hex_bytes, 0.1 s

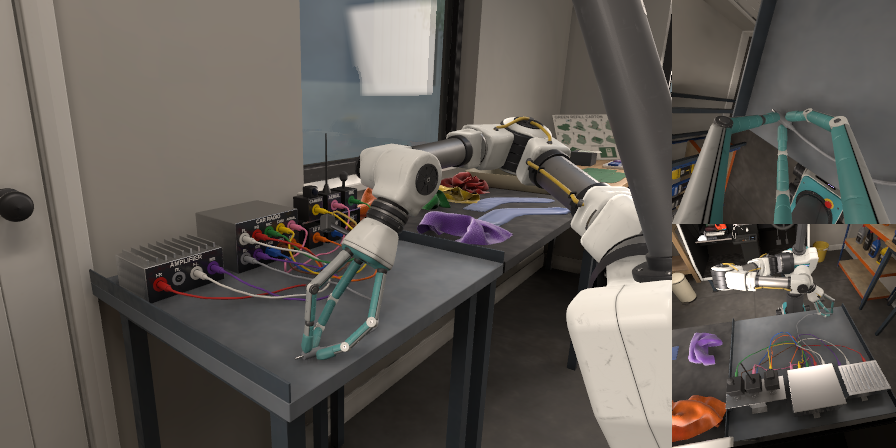R -30 345 591, -49 81 -33, 67 59 46, 12, tips 0 -14 199, 11 3 199, -11 3 198. Base. Camera 357, 0 26 97, 100 0 0

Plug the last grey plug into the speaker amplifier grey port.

80F7CB8277FF7E77F3F47800800800800800800800800800800800800
